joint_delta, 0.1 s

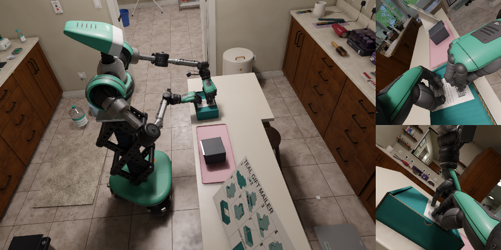R joints 51 34 -83 115 -24 -71 86, 501 7 955, 62 10 -78, 77 12 63, 0, tips 14 48 122, 24 49 125, 7 52 126, -10 42 59, -22 41 53. L joints 65 21 -58 71 81 -69 -39, 560 9 962, 1 -1 -100, -25 97 -1, 20, tips 15 -29 125, 24 -64 126, 6 -63 125, -10 -40 66, -21 -39 59. Torso joints 315. Base. Camera 449 -1315 2007, -2 73 -68, 100 -5 -8

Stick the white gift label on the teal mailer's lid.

R499498498491502505502500t502506497i498495498m499492496r500500498l500500500 L512471502431508495462501t501500500i500499500m501497502r500500499l500500500 B500500500
